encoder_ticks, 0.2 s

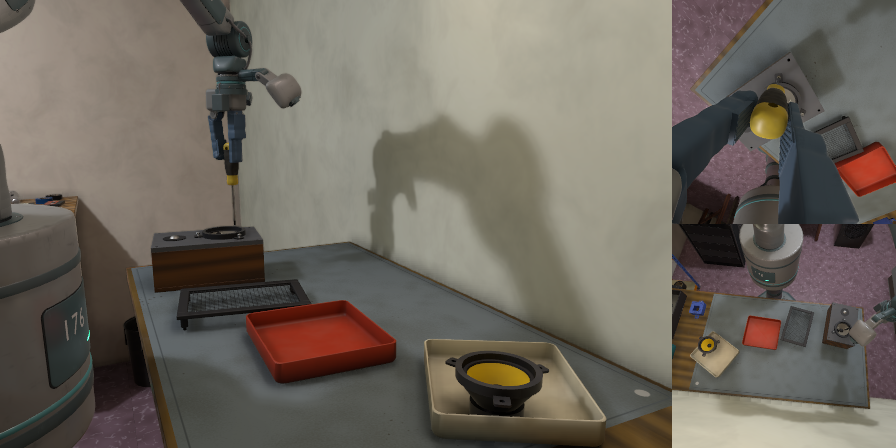R joints -59 44 78 1 59 -167, 362 561 1062, -1 0 -100, 71 -70 -1, 28. Torso joints 280. Base. Camera 365 -644 1140, 18 96 -19, 98 -19 -2
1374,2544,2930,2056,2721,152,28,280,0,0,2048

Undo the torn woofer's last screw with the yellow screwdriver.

1373,2533,2934,2055,2724,131,0,280,0,0,2048
